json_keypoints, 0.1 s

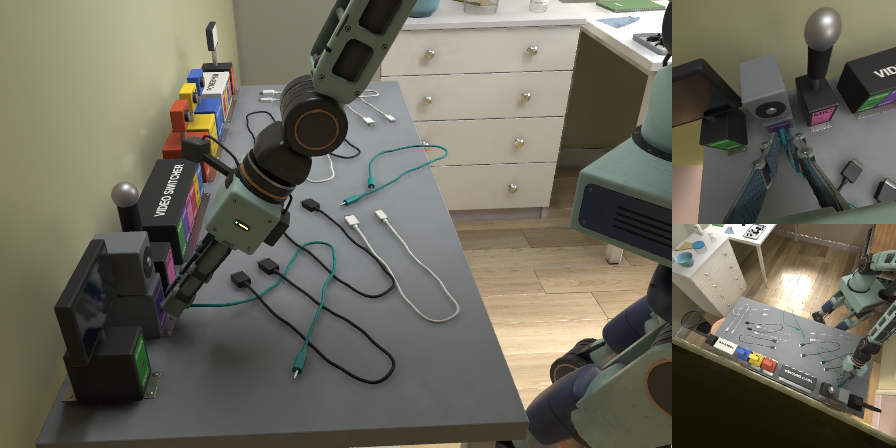R 401 526 851, 41 44 -80, 72 -69 -1, 17. Base. Camera -175 813 1313, 62 -59 -51, -70 -71 -2
{"arm": {"points": [351.3, 473.2, 946.7, 387.3, 539.4, 851.5, 414.4, 513.6, 851.1]}, "base": [0.0, 0.0, 0.000]}

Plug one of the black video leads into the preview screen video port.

{"arm": {"points": [348.4, 471.0, 952.7, 384.5, 537.1, 857.5, 411.6, 511.3, 857.2]}}
